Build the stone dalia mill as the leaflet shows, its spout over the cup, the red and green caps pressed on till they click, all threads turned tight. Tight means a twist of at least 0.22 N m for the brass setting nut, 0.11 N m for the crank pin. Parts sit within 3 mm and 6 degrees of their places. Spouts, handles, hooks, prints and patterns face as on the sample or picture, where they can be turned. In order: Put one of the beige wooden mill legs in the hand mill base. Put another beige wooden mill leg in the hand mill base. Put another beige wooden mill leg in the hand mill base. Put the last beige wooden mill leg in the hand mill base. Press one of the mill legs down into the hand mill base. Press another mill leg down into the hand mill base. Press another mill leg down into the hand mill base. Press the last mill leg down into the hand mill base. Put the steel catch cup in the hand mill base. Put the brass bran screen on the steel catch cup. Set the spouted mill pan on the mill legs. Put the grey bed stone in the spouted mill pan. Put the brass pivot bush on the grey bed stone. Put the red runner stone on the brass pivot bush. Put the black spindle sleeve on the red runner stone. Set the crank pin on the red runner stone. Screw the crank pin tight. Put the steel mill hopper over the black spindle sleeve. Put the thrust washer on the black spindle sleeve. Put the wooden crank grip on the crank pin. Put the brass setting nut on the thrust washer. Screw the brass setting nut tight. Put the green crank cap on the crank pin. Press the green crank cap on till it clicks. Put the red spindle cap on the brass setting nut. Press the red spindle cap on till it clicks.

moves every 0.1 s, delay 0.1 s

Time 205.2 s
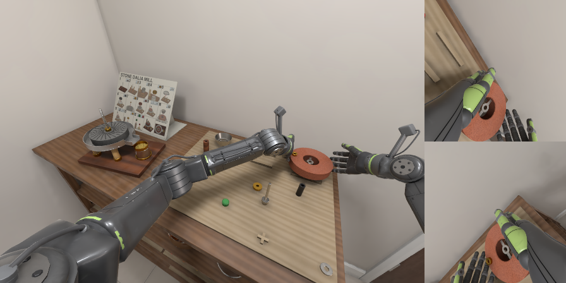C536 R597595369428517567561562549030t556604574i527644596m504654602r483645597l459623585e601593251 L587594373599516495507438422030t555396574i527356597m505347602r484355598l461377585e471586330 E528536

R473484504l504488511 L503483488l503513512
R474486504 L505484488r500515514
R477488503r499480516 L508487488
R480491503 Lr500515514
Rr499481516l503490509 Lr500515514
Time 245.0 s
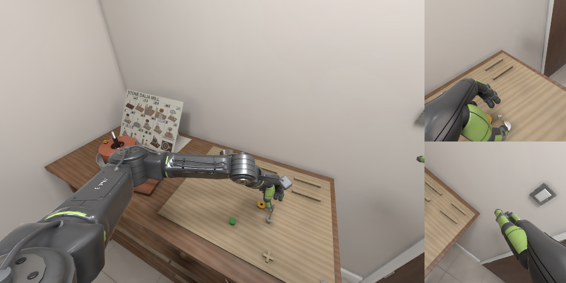C535 R616574303499600499540501592030t556604574i527644596m504654602r482645597l460623585e625561216 L551625338525594478433500426041t515481624i524426625m506426625r490459566l479461560e444582335 E528536

L498529499
L499529499
L499529499
L499529499
L499523499e502508497
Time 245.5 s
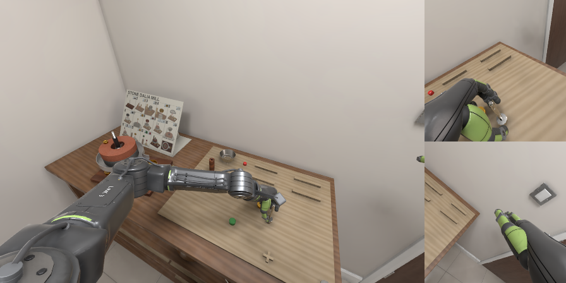C535 R616574303499600499540501592030t556604574i527644596m504654602r482645597l460623585e625561216 L550641338525594478433500426041t515481624i524426625m506426625r490459566l479461560e445590332 E528536

L498515499e502504498
L498507500
hold
hold
hold
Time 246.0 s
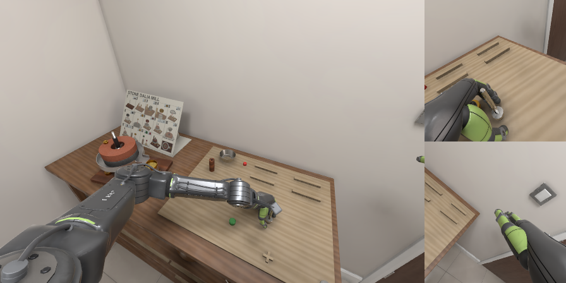C535 R616575303499600499540501592030t556604574i527644596m504654602r482645597l460623585e625562216 L550648338525594478433500426041t515481624i524426625m506426625r490459566l479461560e445591331 E528536

Lt500494500i500506500m500506500
Lt500488500i500512500m500512500
Li500512500m500512500
Lt500490500i500505500m500506500
Lt500497500i500500499m500501499
Lt500496499i499505499m500505498
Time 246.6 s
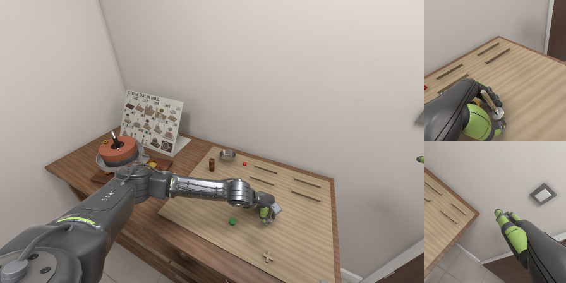C535 R616575303499600499540501592030t556604574i527644596m504654602r482645597l460623585e625562216 L550647338525594478433501426020t516471625i524436626m506435626r490459566l479461560e445591331 E528536

Lt501482494i498512497m499512495r500500498l500499498
Lt503470487i497518494m499518492r500500497l501500497
Lt504467484i497519492m499519491
Lt503467485i497520493r500500497l501499497
Lt503468486r500500497l501499497
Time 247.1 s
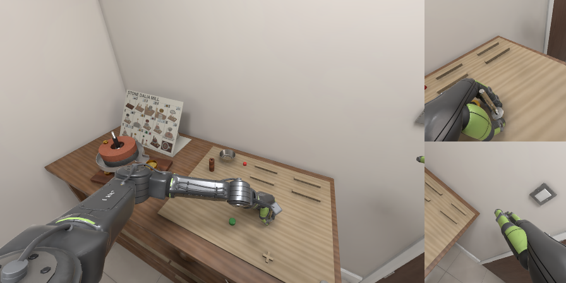C535 R616575303499600499540501592030t556604574i527644596m504654602r482645597l460623585e625562216 L550648338525594478433500426016t516468624i523437625m506437625r490459563l479461557e445591331 E528536

hold
Lt503470487i498519493m499518492r500500497l500500498
L499498499t502475490i498516494m499515494l500500498
L499493499t502477491i498515495m499514495r500499497l500500498
L499487499t501479492i497513496m500513495l500499498
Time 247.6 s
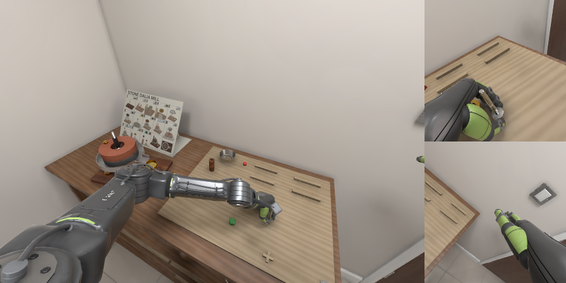C535 R616575303499600499540501592030t556604574i527644596m504654602r482645597l460623585e625562216 L550647338525594478433500426016t515468624i525437626m506437626r490459559l479460553e445591331 E528536

L499479499t502480493i497512496r500499498
L498472501t502481493m500512495
L497461506t502481494i498511496m499511495r499499499l500499499
L496452510t501482494m499510496
L495447513t502480493m499511495r499499499e496470510
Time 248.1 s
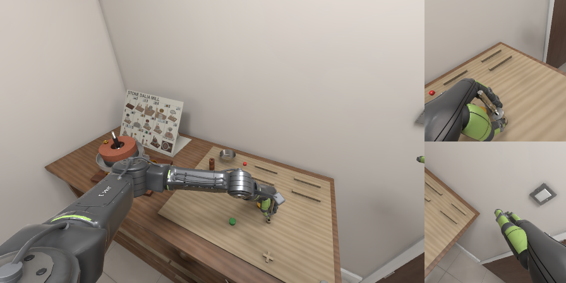C535 R616575303499600499540501592030t556604574i527644596m504654602r482645597l460623585e625562216 L550633339525594478433501426017t515470624i524438626m506438626r490458556l478459551e443583334 E528536

L493446514t502478492i498511496r500499499e495469509
L493445514t502476491i498512496m500512495e496471507
L493445514t502474490i498514495m500513494e499472506
L494445514t503473490m500514494
L494446514i497514495
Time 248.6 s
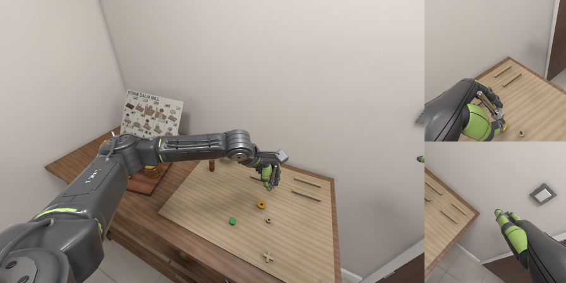C535 R616574303499600499540501592030t556604574i527644596m504654602r482645597l460623585e625561216 L547606346525594478433501426017t515469624i524438625m506438626r490457556l478458551e442570338 E528536

L494448514
L494454512t502475490i497513495m500513494
L495466508t502476491
L497479504t502477492i498512496m500512495
L498490502
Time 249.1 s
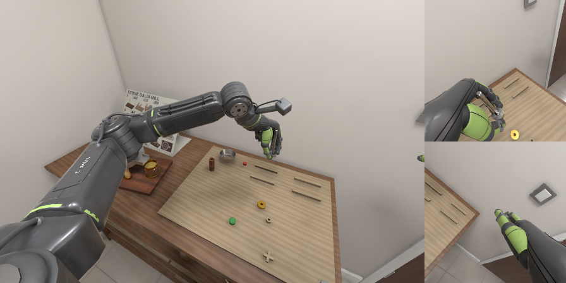C535 R616574303499600499540501592030t556604574i527644596m504654602r482645597l460623585e625561216 L545581353524594478433501426017t515470624i524438625m506438626r490457556l478458551e442558339 E528536

L499496500
Lt502478492
hold
Lt502479492i498511496m499511495
Lt502479493
hold
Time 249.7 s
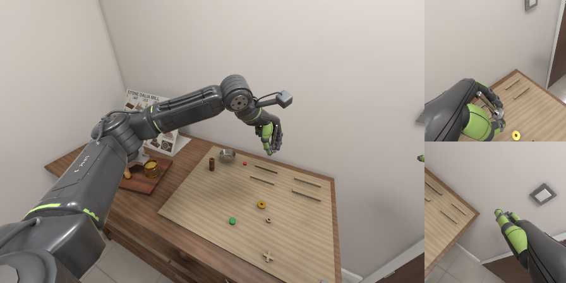C535 R616574303499600499540501592030t556604574i527644596m504654602r482645597l460623585e625561216 L545579353524595478433500426017t515470624i524438625m506438626r490457556l478458551e443557339 E528536

L499500499t502477492i497512496m500512495
Lt503476491
hold
hold
Li498513495 B501502501
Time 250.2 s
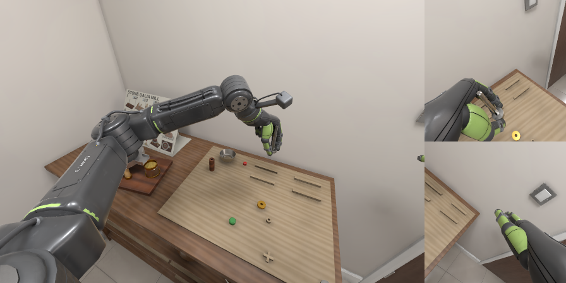C535 R616574303499600499540501592030t556604574i527644596m504654602r482645597l460623585e625561216 L545579353524595478433501426017t516470624i524438625m507438626r490457556l478458551e443558339 E528536

B502508506
B504517513
B507526520
B510535526
B511543532
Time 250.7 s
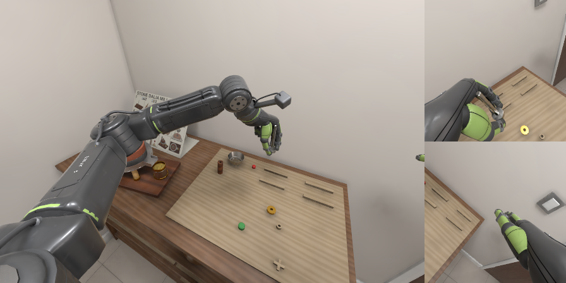C535 R616574304499600500540501592030t556604574i527644596m504654602r482645597l460623585e625561215 L544579354524595479432501426017t516470624i524438625m507438626r490457556l478458551e443558339 E528536

B512550537
B514555542
B515559545
B515562547
B515565549
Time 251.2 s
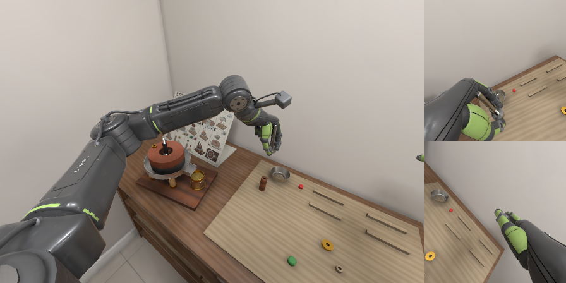C535 R616574303499600499540501592030t556604574i527644596m504654602r482645597l460623585e627561212 L544580353524595478433500426017t516470624i524438625m507438626r490457556l478458551e446558337 E528536

B515567550
B515566550
B515563548
B515559545
B514556542
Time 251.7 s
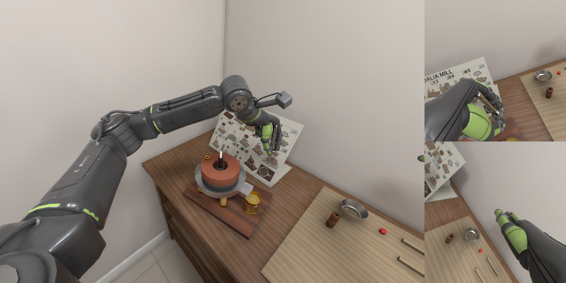C536 R616574303500600499540501592030t556604574i527644596m504654602r482645597l460623585e628561210 L545580353525594478433500426017t516470624i524438625m507438626r490457556l478458551e447558336 E528536

B513550538
B511543533
B509536527
B507528521
L502498496 B505519515
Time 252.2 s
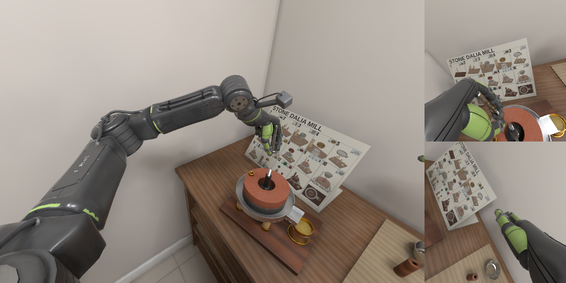C536 R617574303500600499540501592030t556604574i527644596m504654602r482645597l460623585e626561215 L545579353525594478433501426017t516470624i524438625m507438626r490457556l478458551e444558338 E528536

B503510508
hold
hold
hold
hold
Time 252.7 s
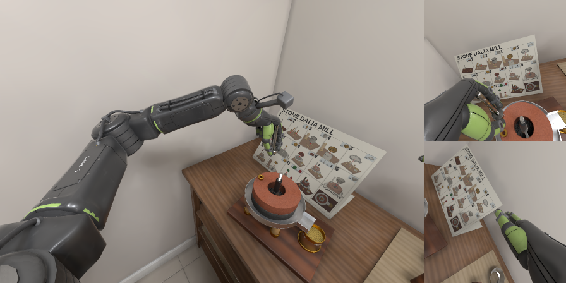C535 R616574303499600499540501592030t556604574i527644596m504654602r482645597l460623585e625561216 L545579353524595478432501426017t516470624i524438625m507438626r490457556l478458551e442558339 E528536

hold
L497502501500495500500
L497506500500490500500
L497509498501486501500
L497511499501483501500
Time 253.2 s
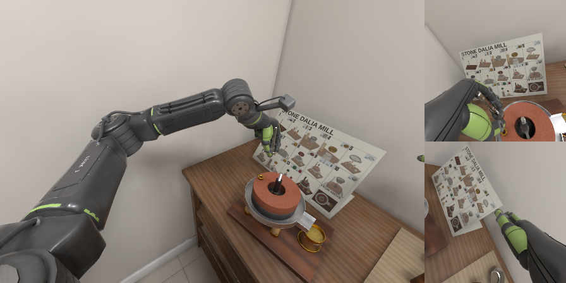C535 R616574303499600499540501592030t556604574i527644596m504654602r482645597l460623585e626561216 L544581353526595481440500420017t516470624i524438625m507438626r490457556l478458551e443558339 E528536

L497512499501482501500
L496512500501481501500
L496512500501481501500
L497512500500481501500
L497512500500481502500
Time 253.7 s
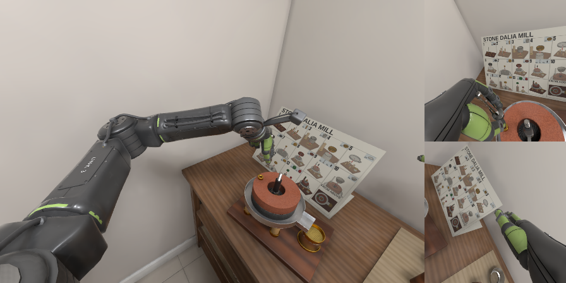C535 R616574303499600499540501592030t556604574i527644596m504654602r482645597l460623585e625561216 L543589354529595493474501403017t516470624i524438625m507438626r490457556l478458551e447560339 E528536

L497512500500481502500e514499501
L497512500500482501500e516502500
L496512500501482501500e516503500
L497512499500481502500e520506499
L496513500500481502500e519507499
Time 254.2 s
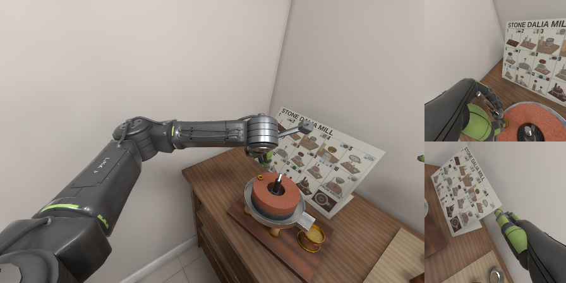C535 R616574303499600499540501592030t556604574i527644596m504654602r482645597l460623585e625561216 L542596355528596502505501400017t516470624i524438625m507438626r490457556l478458551e453560339 E528536

L498511500501483501500e516504499
L497516500500485501500
L498513500500491501500
L497513500t502475491m499513495
L498508499
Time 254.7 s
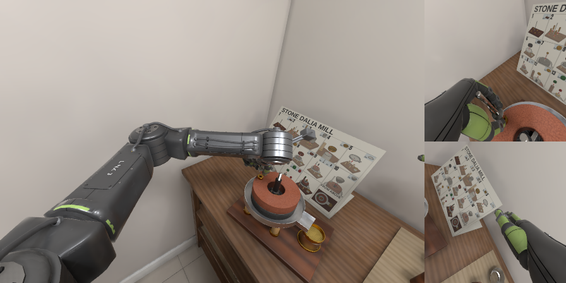C535 R616574303499600499540501592030t556604574i527644596m504654602r482645597l460623585e625561216 L541603355524597509530501405017t516470624i524438625m507438626r490457556l478458551e461564338 E528536

hold
hold
Lt502476492m499512495
hold
hold
L499502500t502478492i498512496m500511495
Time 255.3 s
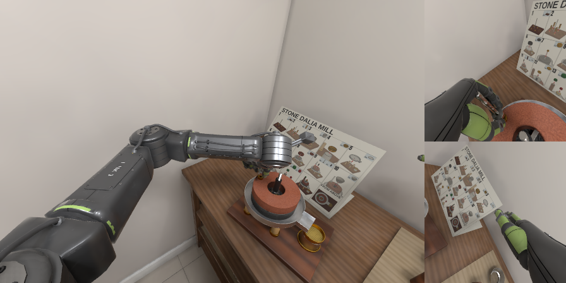C535 R616574303499600499540501592030t556604574i527644596m504654602r482645597l460623585e625561216 L541605355524597508530501404016t516469624i524438625m505438626r490457556l478458551e461565338 E528536

L500504500499500501500
L499505500t502479492i498511496
L499505500500500501500t502479493
L499505500
L499503499t502478492
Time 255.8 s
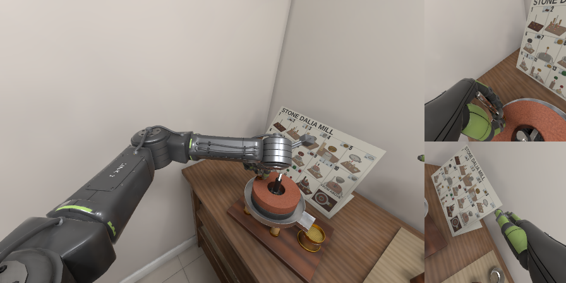C535 R616574303499600499540501592030t556604574i527644596m504654602r482645597l460623585e625561216 L541608356523597508530501404017t516470624i524438625m506438626r490457556l478458551e462566338 E528536

L498501499
hold
Lt502476491i497512496m500512495
Lt502475491
L498500500500501500500
L498500500500508500500i498513496
L498500500500516500500
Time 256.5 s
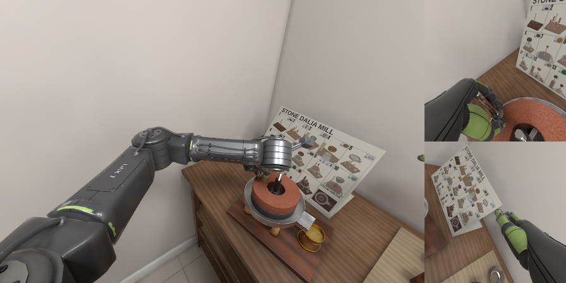C535 R616574303499600499540501592030t556604574i527644596m504654602r482645597l460623585e625561216 L542609356523597508529501404016t516469624i524438625m505438626r490457556l478458551e462567338 E528536

L498500501499526500500t501477491
L498500501499534500500e467497501
L498501501500537500500t500478492i497511496m500511495
L499501501500538499500t500479492m500510495
L499501501499539499500t500479493e474496498
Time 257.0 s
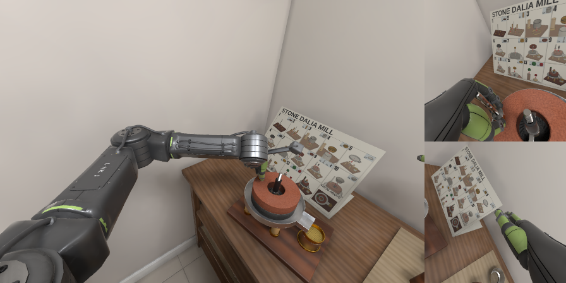C535 R616574303499600499540501592030t556604574i527644596m504654602r482645597l460623585e625561216 L542609356523597494473501404016t516469624i524438625m506438626r490457556l478458551e445566339 E528536

L499501501499539500500t500478492i498512496
L499501501500538500500t500475490i498513495m500512495
L499501501500538500500t500474490i498514495
L499501501500538499500m500513495
L500501501499538499500t500473489i498515495m500514494
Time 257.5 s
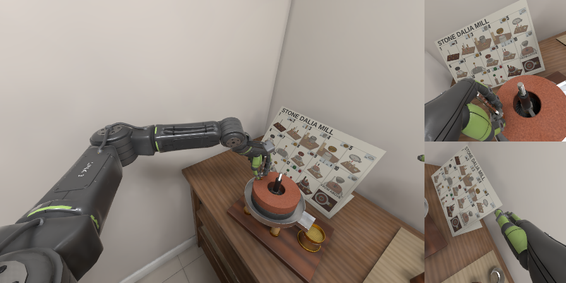C535 R616574303499600499540501592030t556604574i527644596m504654602r482645597l460623585e625561216 L542609356513597481417500445016t516469624i524438625m505438625r490457556l478458551e439565338 E528536

L500501501499538500500
L500501500500539500500t500474490m500513494
L500501500500539500500i497514495
L500501499499538500500t500475491m500513495
L500501499499531500500t500476491i496513495m500512495
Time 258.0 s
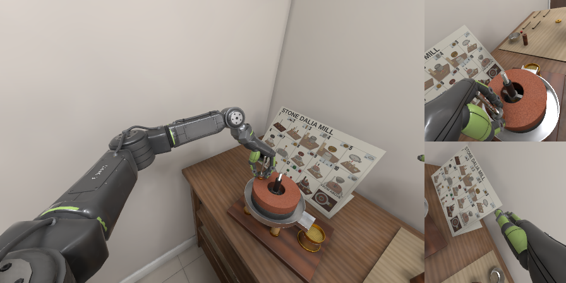C535 R616574303499600499540501592030t556604574i527644596m504654602r482645597l460623585e625561216 L542609356500597476400501505016t516469624i525439625m506438625r490457556l478458551e451569338 E528536

L500500499500522500500t500477492
L499500499500512500500t499478492i497512496m500511495
hold
hold
L498500499496500502500t500483494i498509497m499508497
